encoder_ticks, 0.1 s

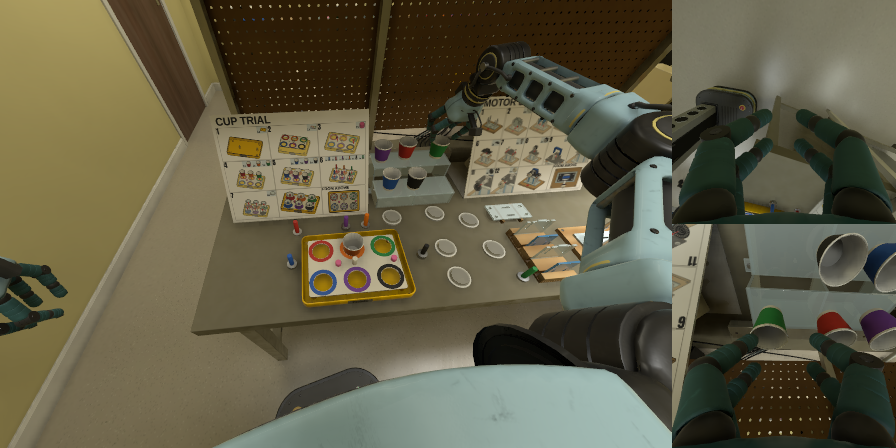R joints 102 61 -102 60 -87 66 97, 623 -514 201, 43 -5 -90, 15 99 1, 53, tips 18 -34 131, 19 34 131, -19 34 131, -19 -35 131. L joints 87 87 -84 109 -89 93 32, 409 419 161, 0 0 -100, 98 17 0, 24, tips 19 20 131, 19 -20 131, -19 -20 131, -19 20 131. Torso joints 674. Base. Head -18 52. Camera 124 -24 567, 58 -19 -79, -31 -95 0
3210,2745,885,2727,1062,2798,3155,53,18,-34,131,19,34,131,-19,34,131,-19,-35,131,3043,3034,1093,3287,1034,3109,2415,24,19,20,131,19,-20,131,-19,-20,131,-19,20,131,674,0,0,2048,1842,2640

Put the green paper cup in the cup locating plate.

3184,2704,894,2625,1077,2775,3105,53,18,-34,131,19,34,132,-19,34,131,-19,-35,131,3043,3034,1094,3287,1034,3109,2415,24,19,20,131,19,-20,131,-19,-20,131,-19,20,131,674,0,0,2048,1842,2640
